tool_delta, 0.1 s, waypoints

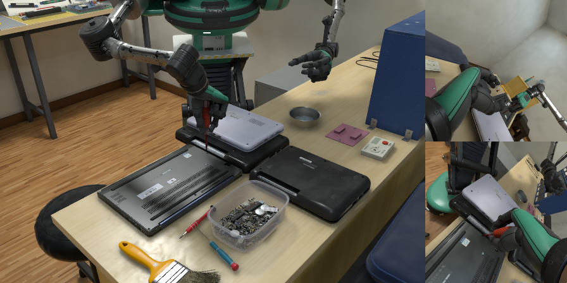R -27 485 884, -2 99 -12, 59 11 80, 10, tips 15 33 124, 24 58 125, 6 57 125, -10 43 56, -22 42 51. L 239 377 1041, -89 2 -46, -46 3 89, 42, tips 15 -18 124, 23 -75 126, 6 -75 125, -10 -40 66, -21 -39 60. Base. Camera 584, -1 51 86, 100 2 0

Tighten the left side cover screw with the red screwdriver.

R501502500498495442491t502517494i498490497m500497499r500500500l500500500 L500500500500500500501t500500500i500500500m500500500r500500500l500500500 B500500500
